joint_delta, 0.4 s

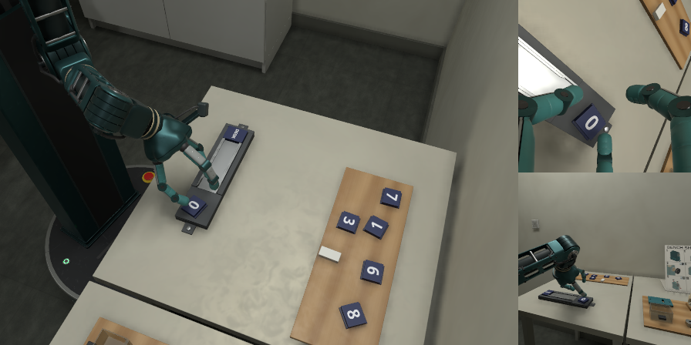R joints 22 -17 128 41 -105 40, 382 -7 828, 65 1 -76, 37 -88 30, 63, tips 0 -35 152, 30 18 153, -43 25 155. Torso joints 665. Camera 773 -390 1606, -32 49 -81, 83 55 0

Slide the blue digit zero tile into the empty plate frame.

R500498500501502497491t500501500i500500500m512493498
